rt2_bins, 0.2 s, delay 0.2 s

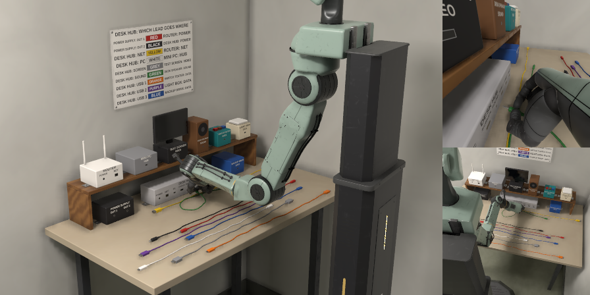R 687 -197 802, 52 -16 -84, -24 -97 4, 0, tips 24 42 129, 25 66 132, 8 54 75, -14 52 68. Base. Camera -765 1601 1760, 56 -76 -32, -80 -59 0

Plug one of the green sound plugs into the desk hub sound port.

0 114 130 129 128 128 128 255 127 125 130 127 132 130 128 128 128 128 128 128 128 128 128
